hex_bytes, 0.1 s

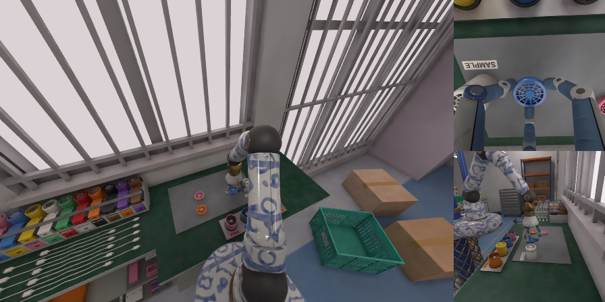R 37 737 541, 0 100 0, -99 0 13, 50, tips 0 -32 146, 29 17 146, -29 17 146. Base. Camera 1549, 0 63 77, 100 0 0

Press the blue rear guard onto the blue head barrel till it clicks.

8ED7647A97FF806818C0A800800800800800800800800800800800800
